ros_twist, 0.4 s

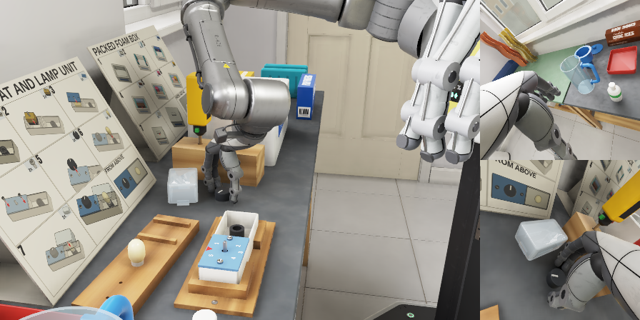R 473 -298 17, 0 0 -100, -1 -100 0, 47, tips 13 19 134, 26 83 135, 7 83 135, -11 43 71. L 618 269 339, 0 0 -100, -100 0 0, 104, tips 9 10 133, 25 -112 135, 6 -113 135, -11 -113 131. Base. Camera 947 449 443, -52 -76 -38, -82 57 0

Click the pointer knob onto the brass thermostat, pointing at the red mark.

right_twist: {linear: {x: 0.000, y: 0.001, z: -0.003}, angular: {x: 0.00, y: 0.00, z: 0.00}}
right_gripper: {position: 0.036}
right_thumb: {thumb_x: 0.003, thumb_y: 0.018, thumb_z: 0.000}
right_index: {index_x: -0.001, index_y: -0.017, index_z: 0.000}
right_middle: {middle_x: 0.000, middle_y: -0.016, middle_z: -0.001}
right_ring: {ring_x: 0.000, ring_y: 0.000, ring_z: 0.000}
left_twist: {linear: {x: 0.000, y: 0.000, z: 0.000}, angular: {x: 0.00, y: 0.00, z: 0.00}}
left_gripper: {position: 0.104}
left_thumb: {thumb_x: 0.000, thumb_y: 0.000, thumb_z: 0.000}
left_index: {index_x: 0.000, index_y: 0.000, index_z: 0.000}
left_middle: {middle_x: 0.000, middle_y: 0.000, middle_z: 0.000}
left_ring: {ring_x: 0.000, ring_y: 0.000, ring_z: 0.000}
cmd_vel: {linear: {x: 0.000, y: 0.000}, angular: {z: 0.000}}
